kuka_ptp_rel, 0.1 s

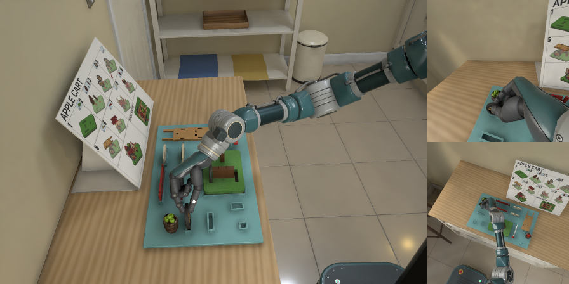R joints 44 20 -42 75 55 -46 41, 676 35 74, -2 70 -72, 100 3 0, 0, tips 15 38 124, 16 56 126, 7 43 71, -10 40 63, -21 39 57. Torso joints 749. Base. Camera 596 551 750, 1 -74 -67, -100 0 -2

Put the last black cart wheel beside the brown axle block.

PTP_REL {A1 0.21, A2 0.17, A3 0.10, A4 0.59, A5 -0.15, A6 -0.54, A7 0.52}
SET_middle({middle_x 0.0, middle_y 0.0, middle_z -1.5})
